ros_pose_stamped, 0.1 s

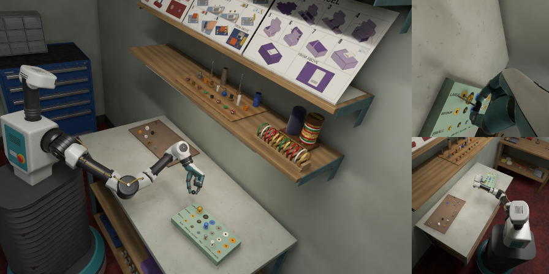R 341 -713 111, -67 -36 -65, 65 -71 -27, 8, tips 15 30 124, 15 62 125, 6 44 67, -10 41 60, -21 41 55. Base. Camera -628 -1187 1189, 75 35 -57, 50 -86 13
pose: {position: {x: 0.3410, y: -0.7134, z: 0.1114}, orientation: {x: 0.826, y: 0.381, z: -0.415, w: 0.026}}
gripper: {position: 0.0084}
thumb: {thumb_x: 0.0152, thumb_y: 0.0296, thumb_z: 0.1243}
index: {index_x: 0.0155, index_y: 0.0619, index_z: 0.1252}
middle: {middle_x: 0.0062, middle_y: 0.0440, middle_z: 0.0674}
ring: {ring_x: -0.0103, ring_y: 0.0411, ring_z: 0.0602}
little: {little_x: -0.0214, little_y: 0.0406, little_z: 0.0547}
base: {forward: 0.0000, left: 0.0000, turn_left: 0.000}

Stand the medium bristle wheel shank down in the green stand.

pose: {position: {x: 0.2957, y: -0.7620, z: 0.1071}, orientation: {x: 0.856, y: 0.261, z: -0.444, w: 0.042}}
gripper: {position: 0.0000}
thumb: {thumb_x: 0.0159, thumb_y: 0.0357, thumb_z: 0.1231}
index: {index_x: 0.0154, index_y: 0.0576, index_z: 0.1244}
middle: {middle_x: 0.0061, middle_y: 0.0440, middle_z: 0.0672}
ring: {ring_x: -0.0105, ring_y: 0.0413, ring_z: 0.0599}
little: {little_x: -0.0206, little_y: 0.0403, little_z: 0.0552}
base: {forward: -0.0001, left: -0.0001, turn_left: 0.000}
